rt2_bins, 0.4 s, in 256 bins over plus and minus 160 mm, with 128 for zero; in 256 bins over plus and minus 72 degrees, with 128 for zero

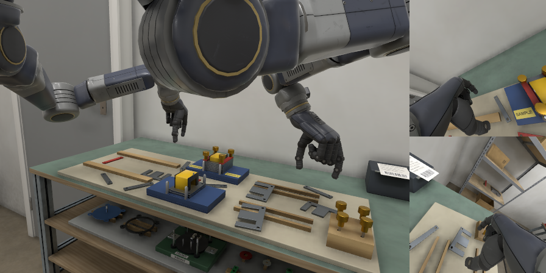R 506 -311 120, 0 0 -100, -24 -97 0, 46, tips 15 5 125, 15 89 126, 6 44 75, -10 40 66, -21 39 59. L 586 134 120, 0 0 -100, -96 -27 0, 46, tips 15 -5 124, 15 -88 125, 6 -43 74, -10 -40 66, -21 -39 60. Base. Camera -157 -348 329, 86 45 -23, 47 -88 4

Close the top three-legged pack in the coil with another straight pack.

0 128 130 129 128 128 128 133 128 128 128 128 128 128 128 128 128 128 128 128 128 128 128 128 130 128 128 128 128 133 128 128 128 128 128 128 128 128 128 128 128 128 128 128 128 128 118 128
